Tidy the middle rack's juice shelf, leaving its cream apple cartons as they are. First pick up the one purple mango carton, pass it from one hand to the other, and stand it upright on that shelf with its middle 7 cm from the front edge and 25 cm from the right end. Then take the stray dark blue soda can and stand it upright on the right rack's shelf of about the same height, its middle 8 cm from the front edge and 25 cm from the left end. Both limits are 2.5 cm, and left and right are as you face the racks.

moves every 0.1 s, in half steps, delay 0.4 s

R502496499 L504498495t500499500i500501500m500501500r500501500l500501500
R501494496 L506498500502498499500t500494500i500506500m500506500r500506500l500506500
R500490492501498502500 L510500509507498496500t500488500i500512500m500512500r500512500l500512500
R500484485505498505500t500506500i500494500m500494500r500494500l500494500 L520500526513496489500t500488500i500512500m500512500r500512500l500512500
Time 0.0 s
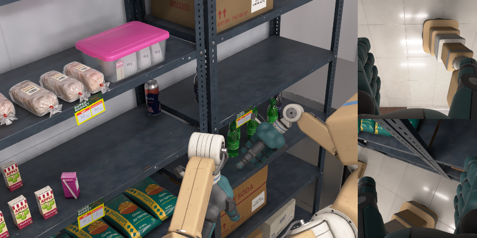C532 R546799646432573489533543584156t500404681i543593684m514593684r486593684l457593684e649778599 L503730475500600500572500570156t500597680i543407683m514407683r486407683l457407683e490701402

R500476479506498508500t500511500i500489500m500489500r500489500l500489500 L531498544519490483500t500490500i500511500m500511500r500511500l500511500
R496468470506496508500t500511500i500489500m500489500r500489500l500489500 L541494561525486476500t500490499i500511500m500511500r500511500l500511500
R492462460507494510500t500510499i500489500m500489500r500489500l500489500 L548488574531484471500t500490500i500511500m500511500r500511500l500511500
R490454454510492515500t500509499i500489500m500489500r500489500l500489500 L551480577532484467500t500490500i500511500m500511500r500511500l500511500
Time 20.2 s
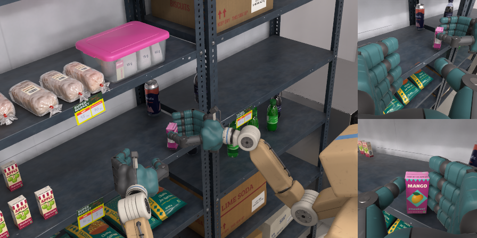C532 R478742618404501529529500596038t500467679i543531683m514531683r486531683l457531683e594801572 L451731554496517598600500504064t500546680i543456683m514456683r486456683l457456683e482769427

hold
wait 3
L506496500
hold
hold
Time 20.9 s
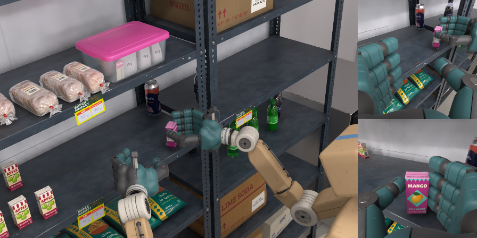C532 R478742619405500531531500595038t500467679i543531683m514531683r486531683l457531683e594801571 L451731554496517598600500504064t500546680i543456683m514456683r486456683l457456683e482769427

hold
R502500499
R500504500
R500510500
R502512501t500511498i500495499m500494499r500494499l500494499
R502510501t500504500i500498500m500498500r500498500l500498500
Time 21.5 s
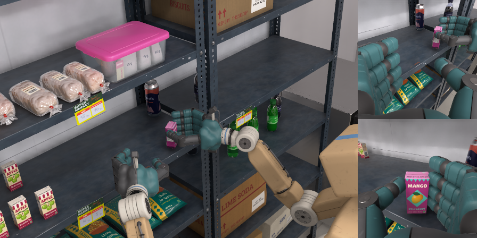C532 R478742619405500531531500595038t500467679i543531683m514531683r486531683l457531683e594801571 L452731554496517598600500504064t500546680i543456683m514456683r486456683l457456683e482769427

R502504499t500499500i500501500m500501500r500501500l500501500
R504500499i500501500m500501500r500501500l500501500
R504500501498500499500t500499500i500502500m500502500r500502500l500502500
R502498501497500495500t500498500i500502500m500503500r500503500l500502500
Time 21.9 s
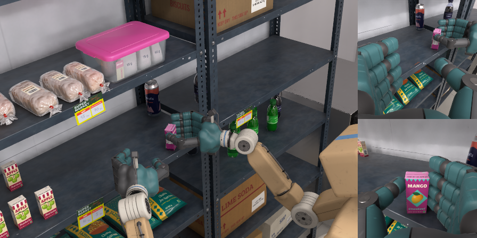C532 R477745620405500532532500595039t500466680i543531683m514531683r486531683l457531683e594802570 L452731554496517598600500504064t500546680i543456683m514456683r486456683l457456683e482769427

R502494501497500489500t500494500i500506500m500506500r500506500l500506500
R504488501493500481500t500492500i500506500m500506500r500506500l500506500
R504488501489500472500
R502486499488500468500t500496500
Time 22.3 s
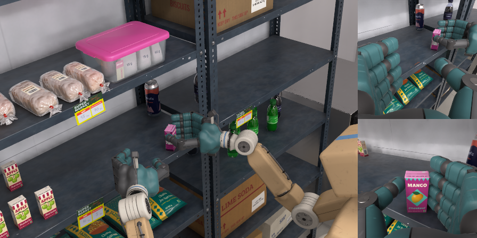C532 R477746620405501531531500595043t500464680i543533684m514533684r486533684l457533684e594802570 L452731554496517598600500504064t500546680i543456683m514456683r486456683l457456683e482769427

R502486499489500466500i500501500m500501500r500501500l500501500
R502486501489500466500
R501486502489500464500
R502488501487500463500
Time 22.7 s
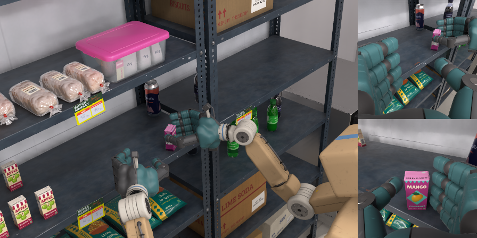C532 R476745620407518531531501595055t500458680i543539684m514539684r486539684l457539684e591796575 L452731554496517598600500504064t500546680i543456683m514456683r486456683l457456683e482769427

R502486501487500465500
R502486501489500466500
R502486501489500466500
R502488499489500466500
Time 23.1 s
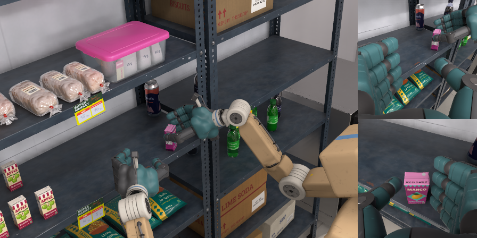C532 R476744620415545528532500595056t500458680i543539684m514539684r486539684l457539684e585779582 L452731554496517598600500504064t500546680i543456683m514456683r486456683l457456683e482769427

R502488501489500466500
R502488501490500468500
R502488499490500470500
R505492497492500477500
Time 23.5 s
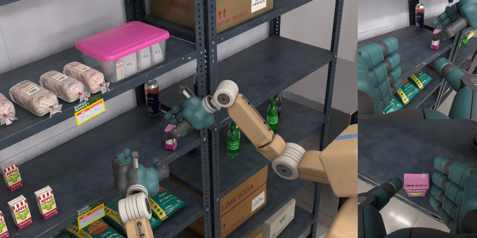C532 R475742620430568523532500595056t500458680i543539684m514539684r486539684l457539684e579759586 L452731554496517598600500504064t500546680i543456683m514456683r486456683l457456683e482769427

R507492496496500486500
R509496498500500494500
L504496499
hold
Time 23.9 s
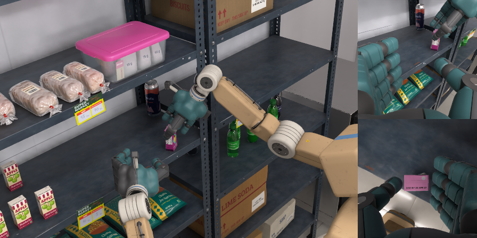C532 R475741620449584517532501595056t500458680i543539684m514539684r486539684l457539684e574734583 L452731554496517598600500504064t500546680i543456683m514456683r486456683l457456683e482769427

hold
R507500496
R506500493
R506500493
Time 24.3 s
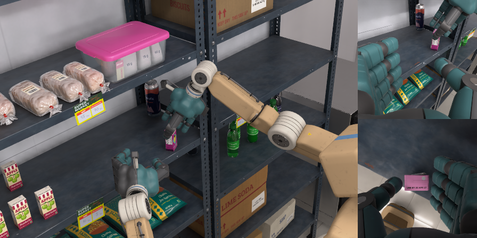C532 R475740620453587516532500595056t500458680i543539684m514539684r486539684l457539684e573723580 L452732554496517598600500504064t500546680i543456683m514456683r486456683l457456683e482769427

hold
hold
Rt500502501i500497500m500497500r500497500l500497500
Rt500508501i500491500m500491500r500491500l500491500
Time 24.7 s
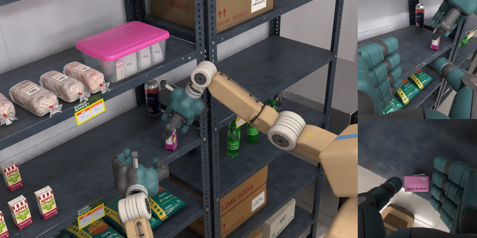C532 R474741620453587516532500595056t500458680i543539684m514539684r486539684l457539684e573723580 L452732554496517598600500504064t500546680i543456683m514456683r486456683l457456683e482769427

Rt500510501i500494500m500494500r500494500l500494500
Rt500505500i500494500m500494500r500494500l500494500
Rt500506500i500496500m500496500r500496500l500496500
Rt500507498i500497499m500497499r500497499l500497499
Rt500516495i500494498m500494498r500494498l500494498
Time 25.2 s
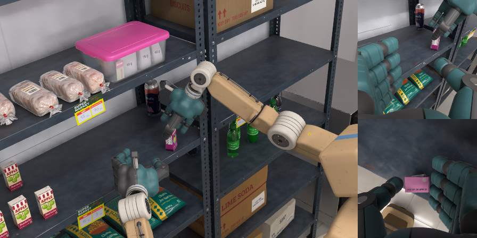C532 R474741620453587516532500595048t500461681i543534684m514534684r486534684l457534684e573723579 L452732554496517598600500504064t500546680i543456683m514456683r486456683l457456683e482769427

Rt500522492i500491497m500492497r500492497l500491497
Rt500519494i500492498m500492498r500492498l500492498
Ri500491498m500491498r500491498l500491498
hold
hold
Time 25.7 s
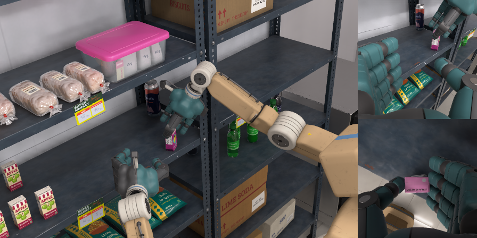C532 R474741620453587516532500595039t500466680i543531683m514531683r486531683l457531683e573723579 L452732554496517598600500504064t500546680i543456683m514456683r486456683l457456683e482769427

hold
R512494495499500504500
R511492497500500506500i500492498l500492498
R510490501504502509500
R508486502505504512500t500517495
R505484505506508514500
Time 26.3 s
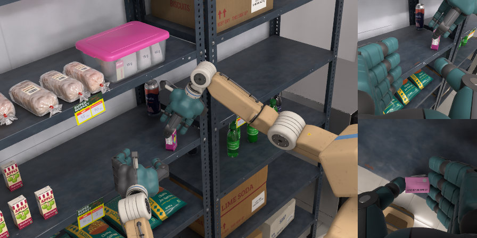C532 R474741620453587516532500595038t500467680i543531683m514531683r486531683l457531683e573723579 L452732554496517598600500504064t500546680i543456683m514456683r486456683l457456683e482769427

R503484511508514517500
R500490521509520519500
R497496526509524519500
R496498530509528519500
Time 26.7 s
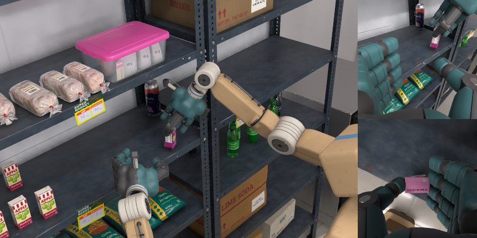C532 R474739621447583519533500594038t500467680i543531683m514531683r486531683l457531683e574731582 L452732554496517598600500504064t500546680i543456683m514456683r486456683l457456683e482769427

R496498530511528520500
R498498531513528520500
R500498531514528518500
R503496534514528516500
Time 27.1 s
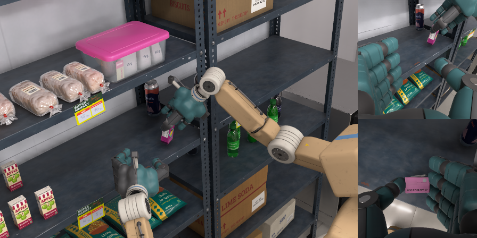C532 R473737626440574532546500589038t500467680i543531683m514531683r486531683l457531683e574741583 L452731554496517598600500504064t500546680i543456683m514456683r486456683l457456683e482769427

R505496535517528515500
R506498537518528516500
R505498535518526516500
R507500535518526516500
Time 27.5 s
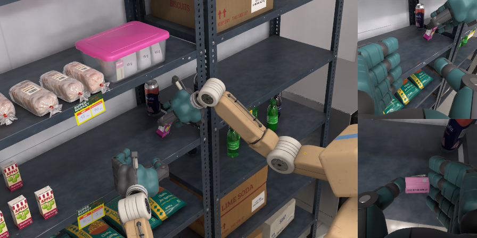C532 R471737633439562550564501577038t500467680i543531683m514531683r486531683l457531683e573749581 L452732554496517598600500504064t500546680i543456683m514456683r486456683l457456683e482769427

R507498535518526516500
R506498531515524513500
R506498524514520510500
R507498519510514507500
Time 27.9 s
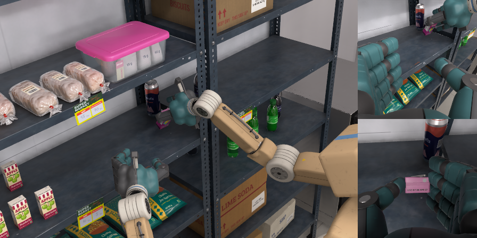C532 R471737642446548569579500562038t500467680i543531683m514531683r486531683l457531683e572755577 L452732554496517598600500504064t500546680i543456683m514456683r486456683l457456683e482769427

R507498510507508504500
R507496504503504503500
hold
hold
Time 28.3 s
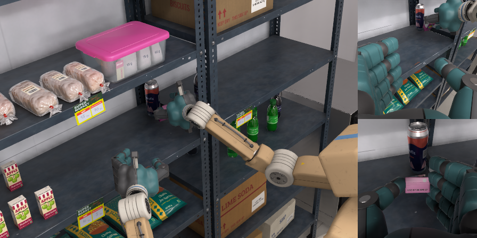C532 R471737649455534582588502547038t500467680i543531683m514531683r486531683l457531683e570757573 L452732554496517598600500504064t500546680i543456683m514456683r486456683l457456683e482769427

hold
hold
R507496498
R509496498
hold
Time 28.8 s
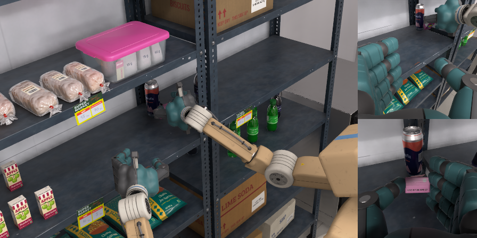C532 R471737651458531585590503544038t500467680i543531683m514531683r486531683l457531683e570757573 L452732554496517598600500504064t500546680i543456683m514456683r486456683l457456683e482769427

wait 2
R507498506502502501500
R509498513506506502500
R512500524510510501500
R512500532515514500500
R514500539516514500500
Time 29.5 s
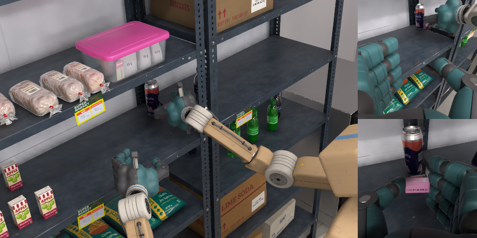C532 R472737651458531585590503544038t500467680i543531683m514531683r486531683l457531683e570757573 L452732554496517598600500504064t500546680i543456683m514456683r486456683l457456683e482769427

R514502539516512502500
R514504537514510502500
R512502530512506503500
R510502524509500505500
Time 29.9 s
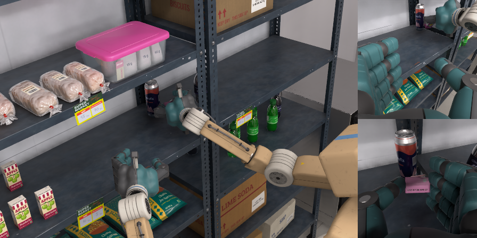C532 R472738657464525590593500537038t500467680i543531683m514531683r486531683l457531683e569755573 L452732554496517598600500504064t500546680i543456683m514456683r486456683l457456683e482769427

R509504519507494506500
R509506519504492507500
R509506519504492507500
R506504516504492507500
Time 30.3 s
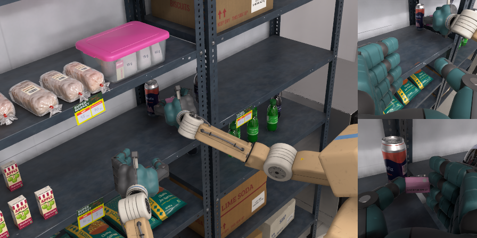C532 R473740665471515595596498529038t500467680i543531683m514531683r486531683l457531683e569749573 L452732554496517598600500504064t500546680i543456683m514456683r486456683l457456683e482769427

R507506512502492507500
R507500506500494506500
R506498500501494504500
R507494496501494504500
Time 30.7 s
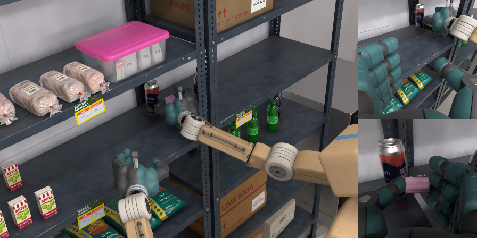C532 R472741671466510594594501534038t500467680i543531683m514531683r486531683l457531683e570752576 L452732554496517598600500504064t500546680i543456683m514456683r486456683l457456683e482768427

R510496494
hold
hold
R510496494
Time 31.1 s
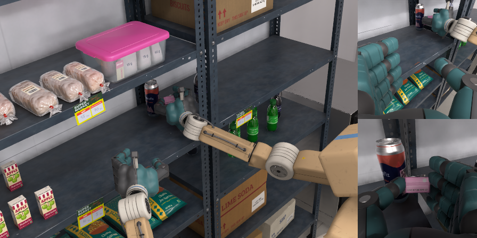C532 R470742673461508592592505538038t500467680i543531683m514531683r486531683l457531683e572753577 L452732554496517598600500504064t500546680i543456683m514456683r486456683l457456683e482768427

hold
R510494493499498504500
R508494492498496506500t500516496
R505494491497494510500
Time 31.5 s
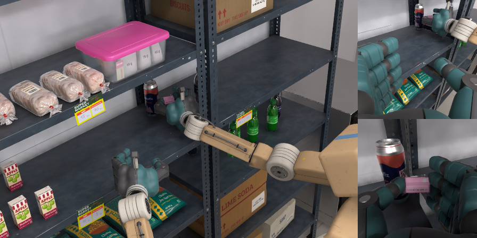C532 R470742673460508591592506539038t500467680i543531683m514531683r486531683l457531683e572754578 L452732554496517598600500504064t500546680i543456683m514456683r486456683l457456683e482768427

R501494490494492515500
R496494491491490518500
R495496495488488520500
R495498496488488520500
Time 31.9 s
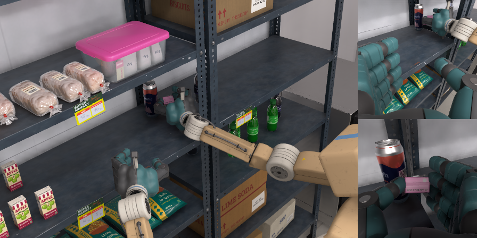C532 R470742673459508591591508540038t500467680i543531683m514531683r486531683l457531683e572754578 L452732554496517598600500504064t500546680i543456683m514456683r486456683l457456683e482768427

R494500498486488519500
R493500494487488515500
R491498489490488512500
R488498482492486508500
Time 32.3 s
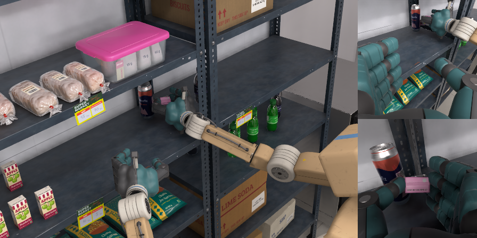C532 R466742672452508587586521546038t500467680i543531683m514531683r486531683l457530683e573756579 L452732554496517598600500504064t500546680i543456683m514456683r486456683l457456683e482768427

R491496481492486506500
R493494481494488507500
R496494484496490507500
R499494487496492505500
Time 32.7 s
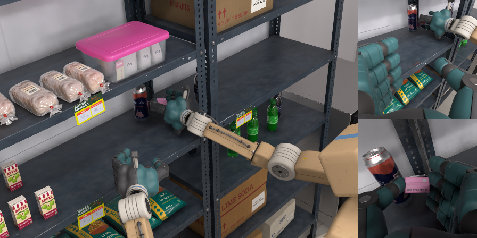C532 R462743671444510582579535550038t500467680i543531683m514531683r486531683l457530683e574755580 L452732554496517598600500504064t500546680i543456683m514456683r486456683l457456683e482768427

R505496491498494501500
hold
hold
R511496497499500502500
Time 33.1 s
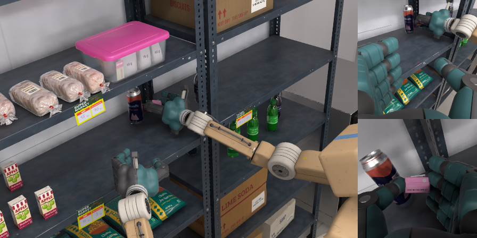C532 R458743668436511576573541555038t500467680i543531683m514531683r486531683l457530683e574755581 L451732554496517598600500504064t500546680i543456683m514456683r486456683l457456683e482768427

hold
hold
hold
hold
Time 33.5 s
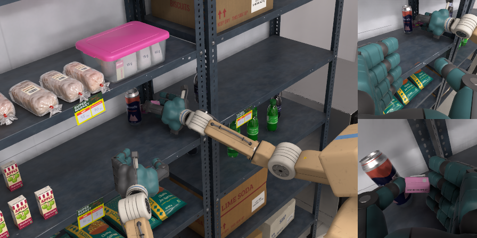C532 R457743667434512575571542556038t500467680i543531683m514531683r486531683l457530683e574755581 L452732554496517598600500504064t500546680i543456683m514456683r486456683l457456683e482768427

R512494495
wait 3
R510494494505498497500
R508494492512498493500
R505496491520496487500
R502496492526494480500
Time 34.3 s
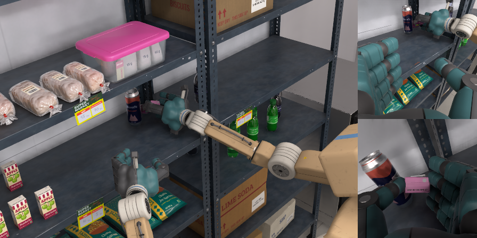C532 R457743668434512575571543556038t500467680i543531683m514531683r486531683l457530683e574755581 L452732554496517598600500504064t500546680i543456683m514456683r486456683l457456683e482768427

R502494492529494479500
R503494490529494479500
R505496491526494482500
R507494490518496488500
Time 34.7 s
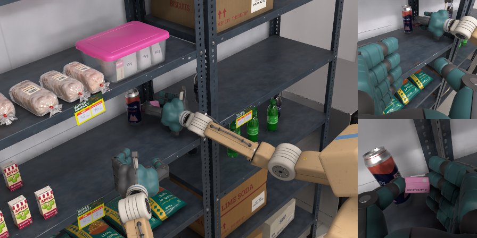C532 R456744667434508574573530562038t500467680i543530683m514531683r486531683l457530683e574756581 L452732554496517598600500504064t500546680i543456683m514456683r486456683l457456683e482768427

R510498486508496494500
R512498480503494497500
R512500479500494500500
R510500478498494499500
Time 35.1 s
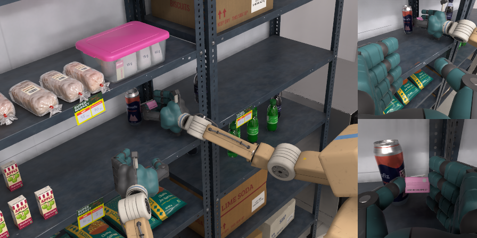C532 R454743666431503573573506568038t500467680i543530683m514530683r486531683l457530683e574755580 L451732554496517598600500504064t500546680i543456683m514456683r486456683l457456683e482768427

R510502478498494499500
R508500477498494499500
R508500479498494499500
R507498481
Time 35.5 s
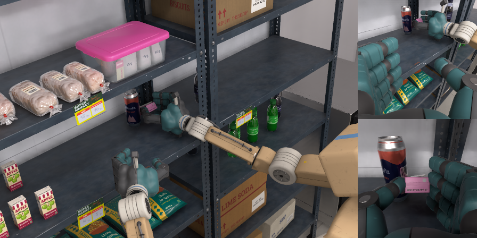C532 R454744663429504570570503571038t500467680i543530683m514530683r486531683l457530683e575760580 L452731554496517598600500504064t500546680i543456683m514456683r486456683l457456683e482768427

R509498490497498503500
R507496498492500506500
R507492510484502512500t500515496m500491497r500491497
R507488519479506517500
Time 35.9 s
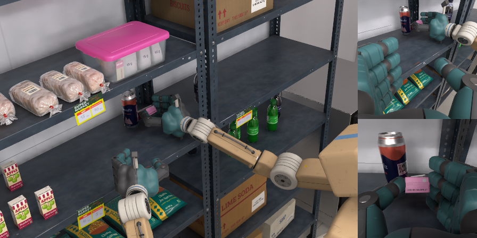C532 R454745659426506567567503574038t500467680i543530683m514530683r486531683l457530683e576765580 L452732554496517598600500504064t500546680i543456683m514456683r486456683l457456683e482768427

R508488523476510520500
R511488522476510520500
R513488514481506515500
R514490508487504511500
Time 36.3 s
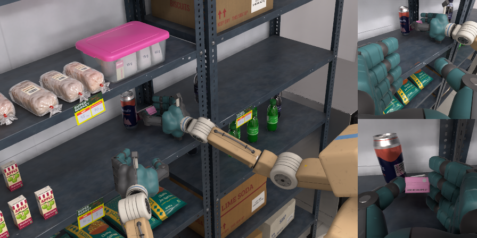C532 R453745660426507567568513573038t500467680i543530683m514530683r486530683l457530683e576765580 L452732554496517598600500504064t500546680i543456683m514456683r486456683l457456683e482768427

hold
hold
hold
hold
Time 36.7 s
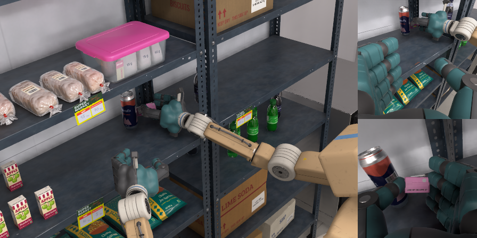C532 R453744664429509570568533565038t500467680i543530683m514530683r486530683l457530683e574756581 L451732554496517598600500504064t500546680i543456683m514456683r486456683l457456683e482768427

R510494494
R508494492
R506494487500496500500
R505494483500492500500
R505492481500492500500
